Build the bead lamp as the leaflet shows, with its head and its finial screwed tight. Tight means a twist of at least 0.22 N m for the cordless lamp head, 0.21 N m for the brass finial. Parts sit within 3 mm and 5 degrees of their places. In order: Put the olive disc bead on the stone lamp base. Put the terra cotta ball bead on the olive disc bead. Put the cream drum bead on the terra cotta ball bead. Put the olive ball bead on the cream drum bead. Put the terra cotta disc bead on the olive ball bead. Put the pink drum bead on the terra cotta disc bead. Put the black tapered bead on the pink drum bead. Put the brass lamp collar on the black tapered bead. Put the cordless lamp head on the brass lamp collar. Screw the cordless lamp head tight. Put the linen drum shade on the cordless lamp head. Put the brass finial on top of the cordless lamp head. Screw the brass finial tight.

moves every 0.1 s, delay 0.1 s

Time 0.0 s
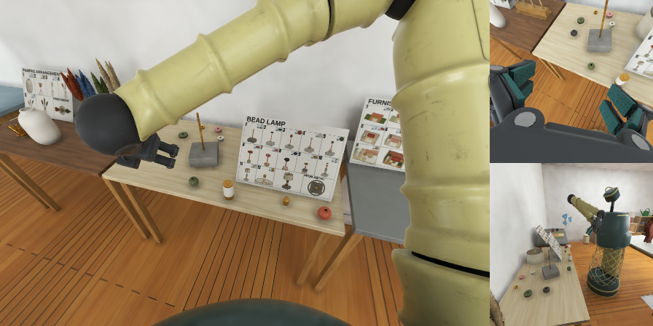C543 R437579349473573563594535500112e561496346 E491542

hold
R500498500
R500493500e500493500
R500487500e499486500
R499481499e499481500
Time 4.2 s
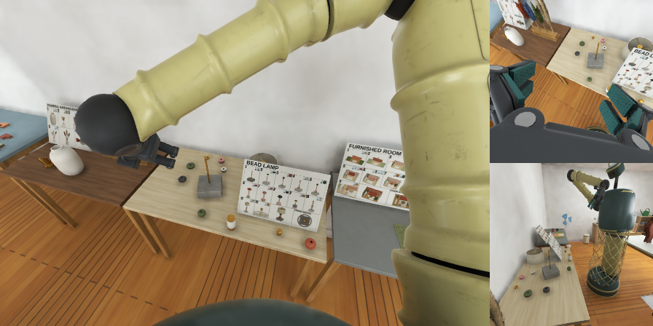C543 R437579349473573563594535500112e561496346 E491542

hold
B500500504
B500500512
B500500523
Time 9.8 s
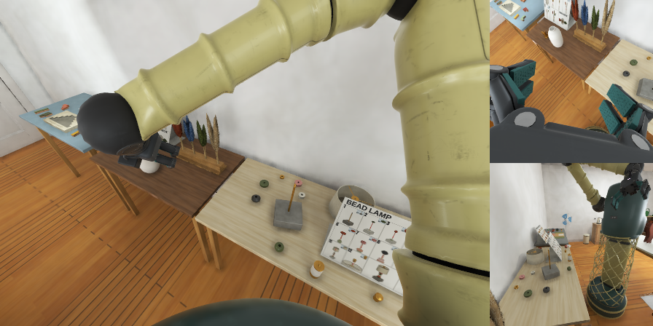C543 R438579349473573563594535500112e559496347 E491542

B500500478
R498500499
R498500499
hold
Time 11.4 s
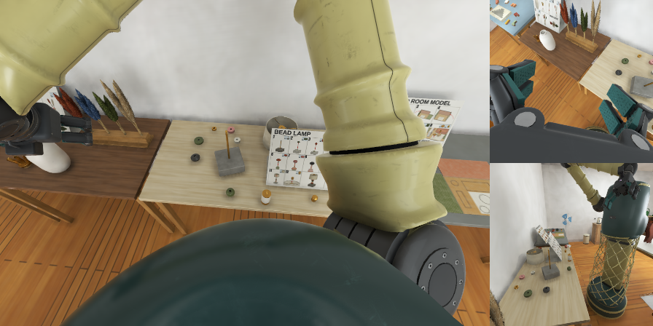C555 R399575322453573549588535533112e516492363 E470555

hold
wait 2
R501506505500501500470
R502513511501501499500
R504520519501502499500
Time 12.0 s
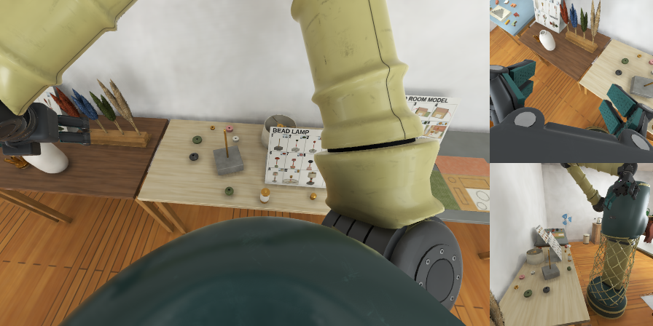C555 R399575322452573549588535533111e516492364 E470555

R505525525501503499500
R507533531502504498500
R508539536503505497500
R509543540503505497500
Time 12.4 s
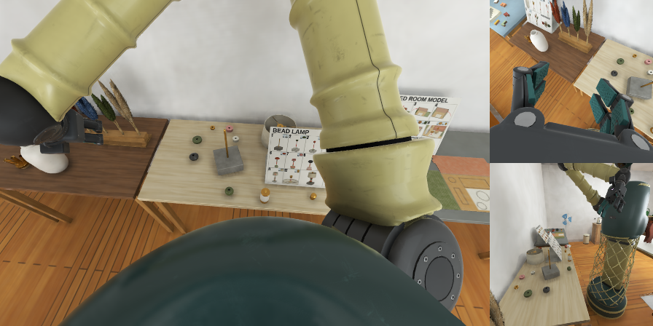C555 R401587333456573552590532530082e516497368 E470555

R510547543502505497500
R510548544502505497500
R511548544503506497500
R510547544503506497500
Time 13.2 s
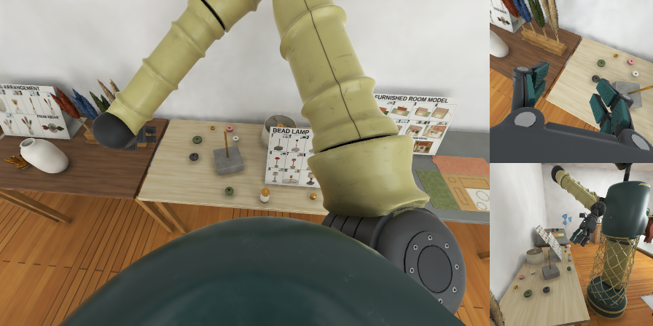C555 R409627371472573563596522517082e515521381 E470555

R509547544502505497500
R510547544502505497500
R510547544502505497500
R510548545502505496500
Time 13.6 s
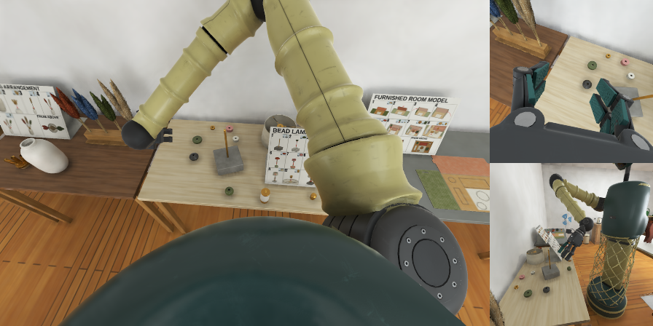C555 R413648390481572567598517510082e514534386 E470555

R509547544502505496500
R509547543502505497500
R510547544503505497500
R510547545502505497500
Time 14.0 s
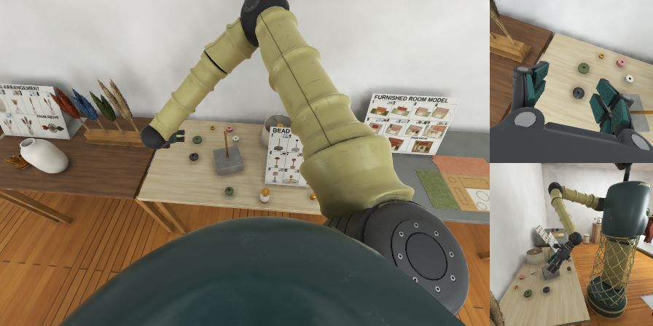C555 R418672412491570570599510502082e511553389 E470555

R510547544502505497500e489535501
R509546544502505497500
R508546543502505497500
R509544541502504497500
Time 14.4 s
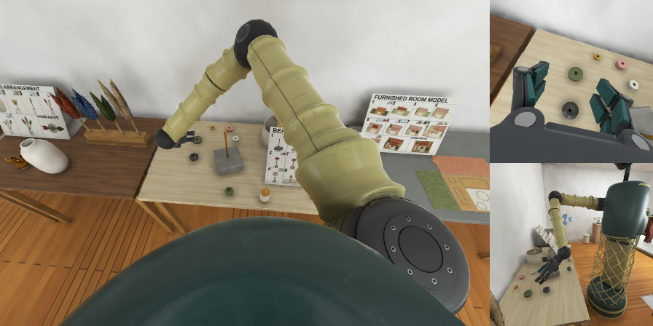C555 R421690429500569572600506495082e507565389 E470555

R508540537501504497500
R507532531501503498500
R504526525501502498500
R503518518501502499500
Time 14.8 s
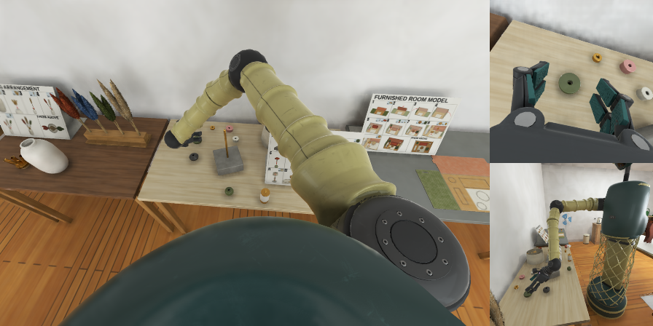C555 R425708445507568573599501489082e502582387 E470555

R502512512
R501506506
R500501501501500500500
R499499499
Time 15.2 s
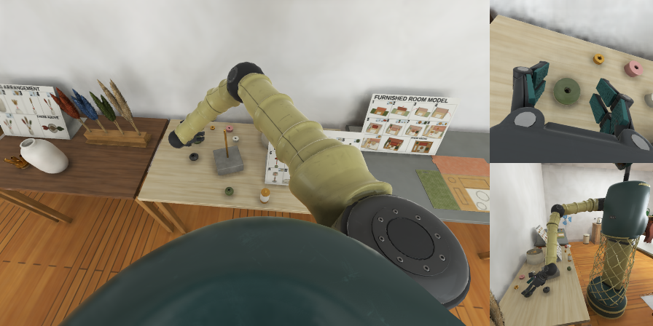C555 R426714452510567574599500487082e501588386 E470555

hold
R499500501
R500503504
R501507506
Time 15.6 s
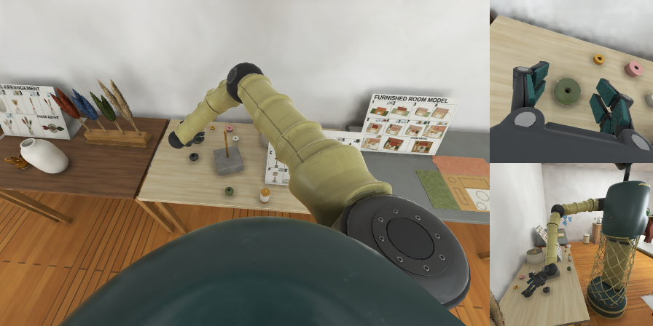C555 R426714452510567574599500487082e501589386 E470555

R502511507
R501513506499500500500
R501513504
R501510502
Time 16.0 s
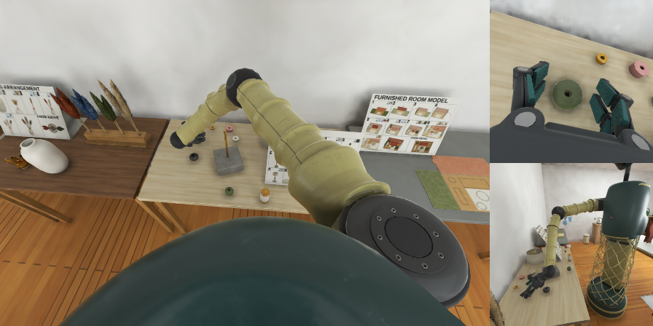C555 R427719454510567573599500487082e500593385 E470555

R501506500
hold
hold
hold
hold
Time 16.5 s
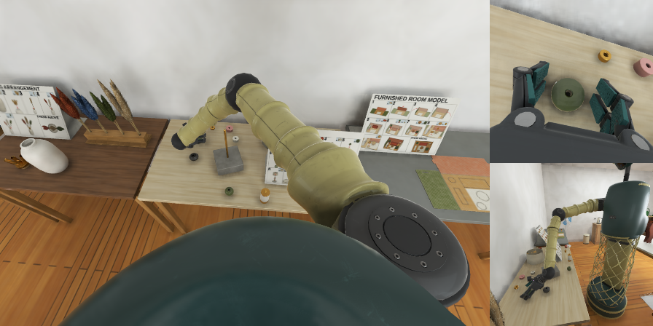C555 R427721455510567573599500487082e499596385 E470555

R500499500500500500468
hold
hold
hold
hold
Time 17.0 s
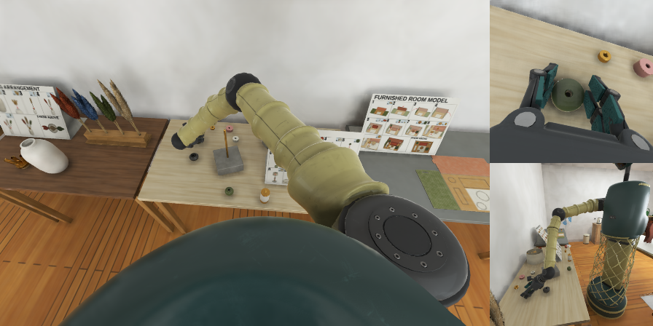C555 R427721455510567573599500487056e499595385 E470555

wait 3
R500491499
R501481499
R503469497500499500500
R507461492500498500500
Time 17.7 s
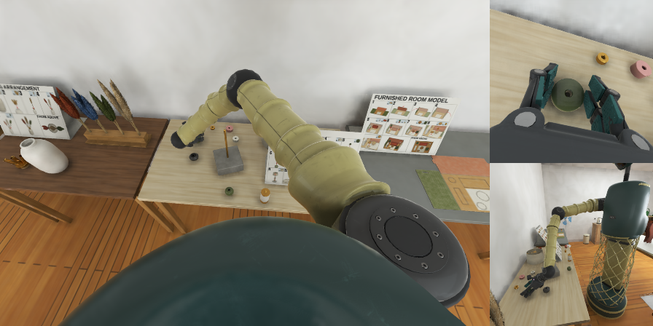C555 R427718455510567573599500487056e501592386 E470555

R512452488500497500500e520450511
R516446484500495499500
R520445480500494499500
R523449477500494500500
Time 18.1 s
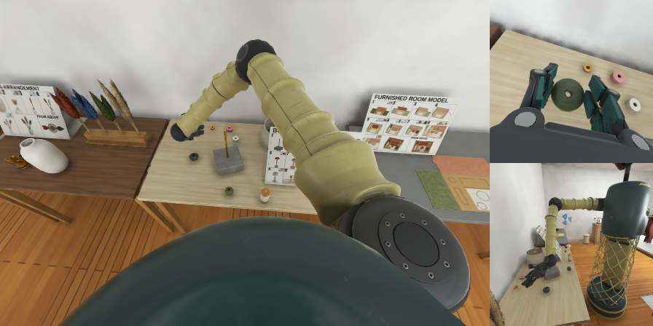C555 R432698450505567574600500493056e510572390 E470555

R521458479499495500500
R518466482499495499500
R513475486500496499500
R510481489500497499500
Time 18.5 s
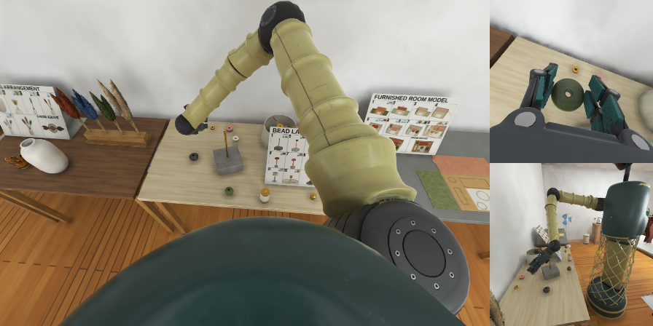C555 R441678440498567574600500502056e526551392 E470555

R510484491500498500500
R512483490500497500500
R515478485500496500500
R518471480500494500500
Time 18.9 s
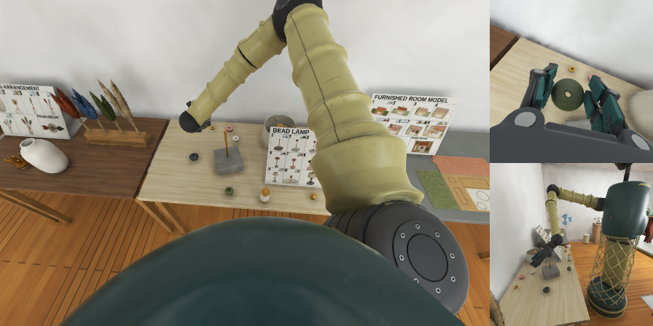C555 R446671436495567574600500506056e532546392 E470555

R523466474500492500500
R528465470500492500500
R529470471500492500500
R525476474500493499500
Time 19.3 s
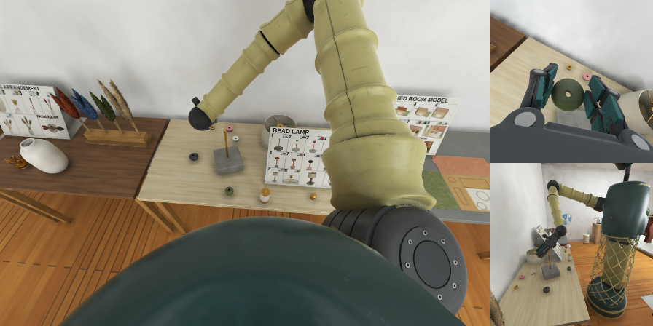C555 R456657426487567573599500517056e548534390 E470555

R520484479499494499500e528484492
R515489484499495500500e521488493
R513492486500496500500e520494495
R514493486500497500500e520495495
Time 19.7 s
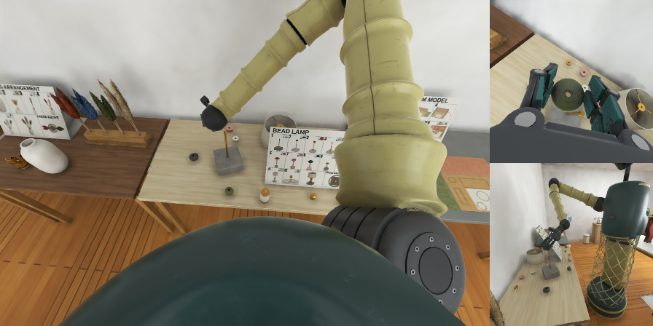C555 R465650416480567571596500526056e562527387 E470555

R519493481500495500500
R524493475500493500500
R525499472500492500500
R524505474500492500500
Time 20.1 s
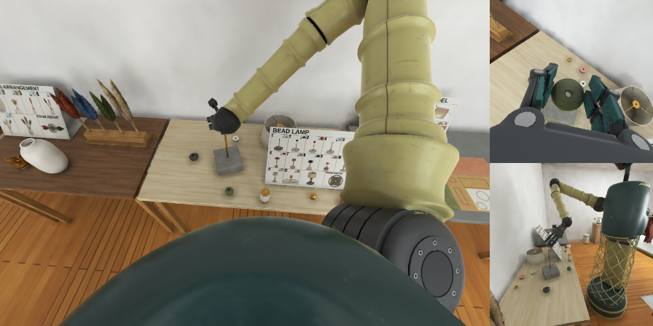C555 R475647407473567570594500535056e578526383 E470555

R518510480500494500500
R511510488500496500500
R505506494
R502502497
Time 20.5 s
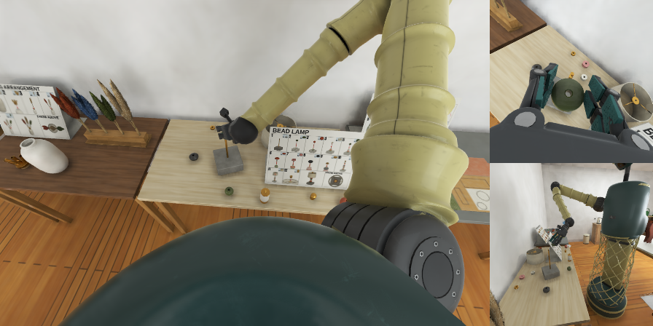C555 R481650400468567567591500542056e585529382 E470555

hold
hold
R497500507
R492501515
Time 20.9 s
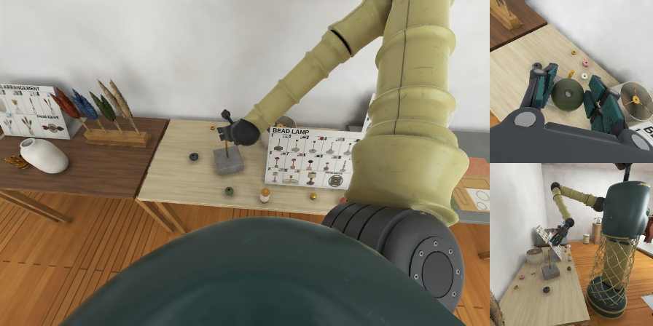C555 R482651399468567567590500543056e586530382 E470555

R489502522499500499500e486494502
R487502526e484494503
R488501524e488497503
R491502519e491500502
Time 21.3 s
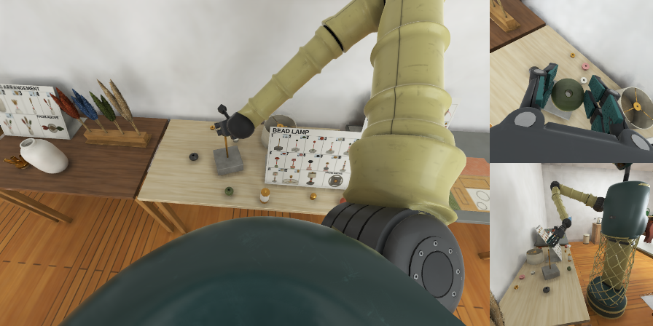C555 R478652408469568567590500543056e581528383 E470555

R496505511
R498509505
R499512502
R500515500
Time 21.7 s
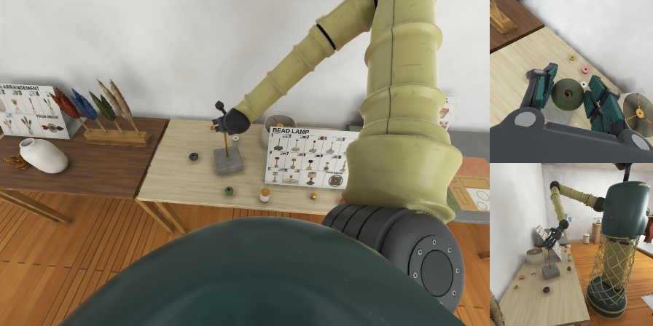C555 R475654414469568567590500543056e578529384 E470555

R500522499
R500529498
R500538498
R500545498e485533512
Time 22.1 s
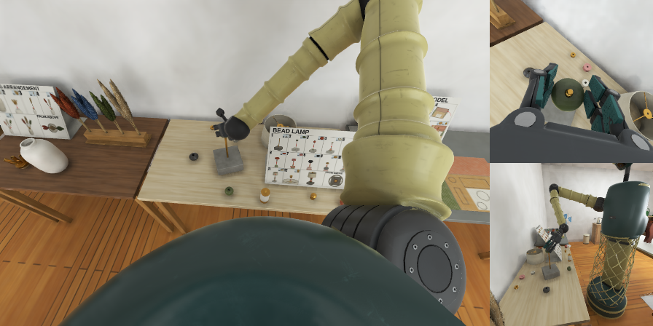C555 R475663414469567567591500542056e575537387 E470555

R500550498
R500551498
R501550498
R500545498
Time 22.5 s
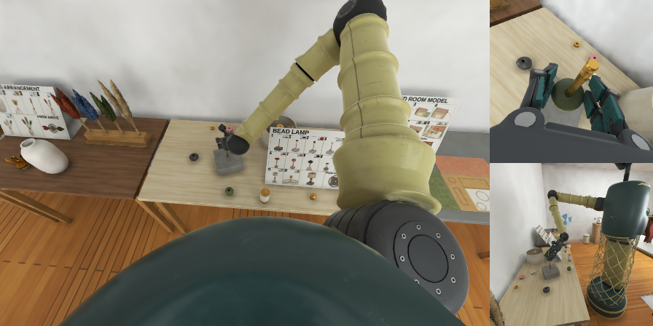C555 R475685414469567567591499542056e569554392 E470555

R500537498e487528504
R501529498
R500521498
R500514498
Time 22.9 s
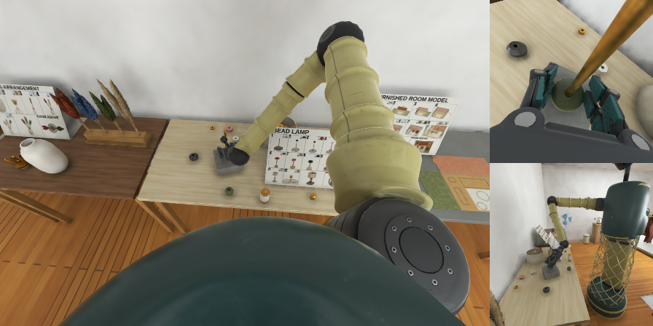C555 R475701414469567567591500543056e564567394 E470555

R501506498
hold
hold
R500500498
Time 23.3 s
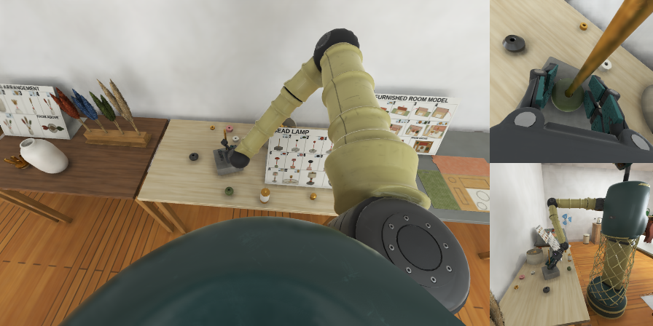C555 R475705414469567567590500543056e563570394 E470555

R500502498
R500503498
R500503498
R500503498
R500503497
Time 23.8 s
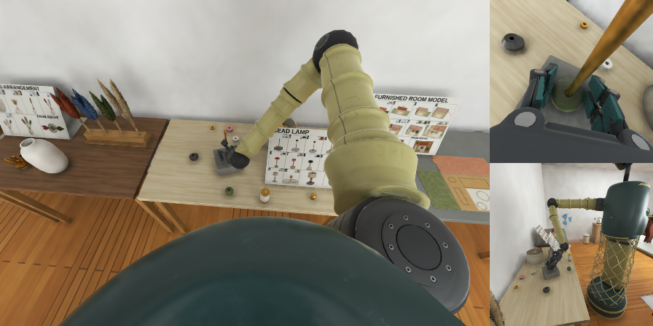C555 R475707414469567567590500543056e562571394 E470555

R500503497
hold
R500499499
hold
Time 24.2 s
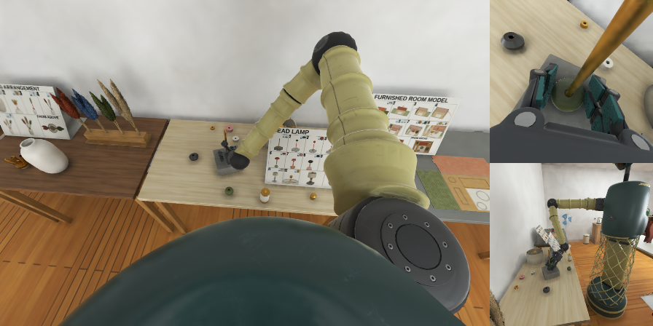C555 R475707414468567567591500542056e562572395 E470555

hold
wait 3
R501499498500500500522
hold
R501499498500500499500
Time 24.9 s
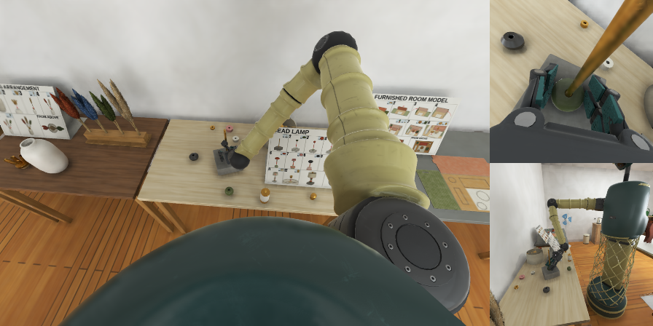C555 R476707414469567567590500543061e563572394 E470555

hold
hold
hold
hold
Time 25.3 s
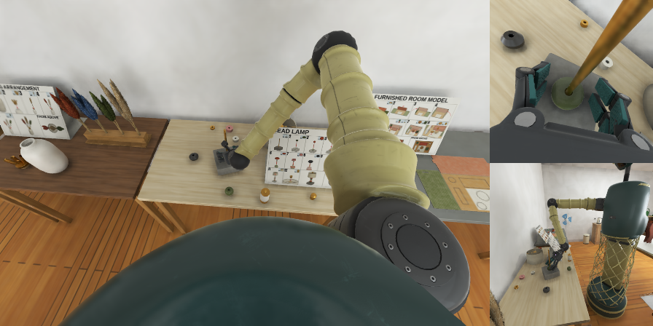C555 R476707414469568567590499543078e562571394 E470555

R503496493
R506492484
R511487476
R515484470
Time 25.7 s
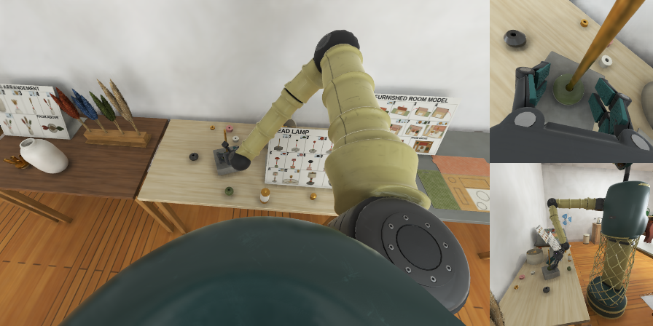C555 R477706410469568567590499543078e564570394 E470555

R522485468500502500500
R529487468500504500500e523498495
R539489469500507500500e528501493
R547491469501509500500
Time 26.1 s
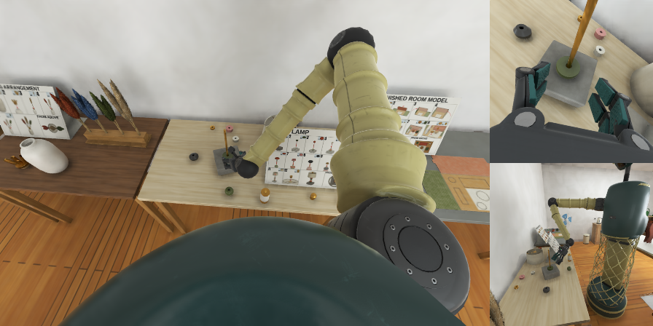C555 R487700397471568567592499540078e573568393 E470555

R553492466501510500500
R556491464501510500500
R558491464500511500500e546507483
R558492465500511500500e545507480
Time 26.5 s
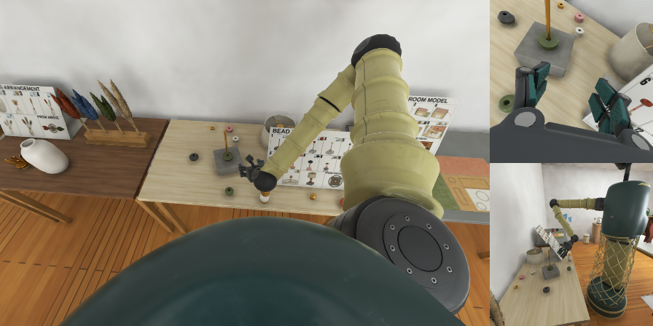C555 R509696383480567571596499527078e591571387 E470555

R559495468501511500500e549507477
R562497470501512500500e552509471
R564499473501512500500e555506466
R564502475501511500500
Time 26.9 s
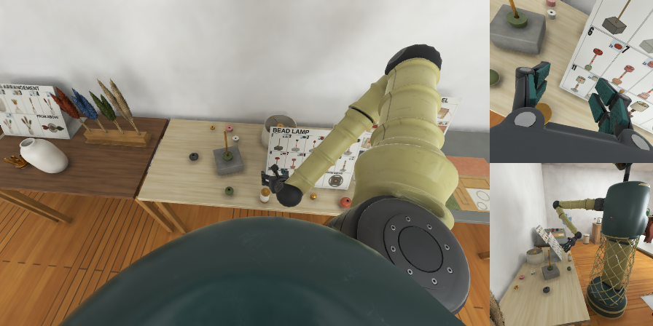C555 R535693369492567573599500511078e613573377 E470555

R560504479501510499500
R555504482501510499500
R548505485500509500500e543499458
R541505488500507500500e517491483
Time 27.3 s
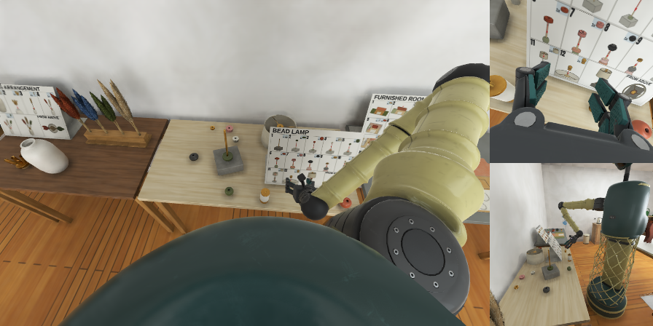C555 R561695360503567575600500496078e638575357 E470555

R536505491500506499500
R536504493500506499500
R546507490500508499500e487484512
R558510488501510499500e486484515
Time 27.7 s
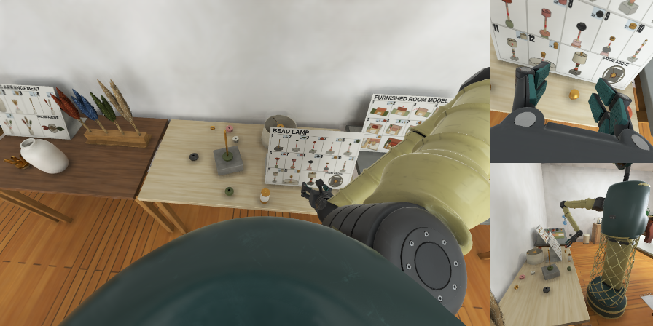C555 R580697355511567574599500485078e641567354 E470555

R562511489501511499500
R559511490500510499500
R550509492500508499500e505495493
R541507493500507499500e510497488
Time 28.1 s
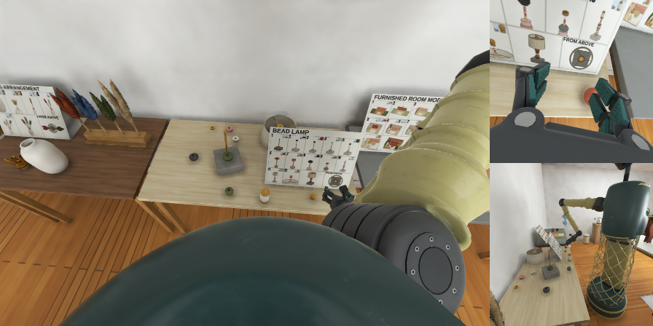C555 R603702351520566572596500473078e638563356 E470555

R531506494500506499500
R522504496500504499500
R511502498
hold
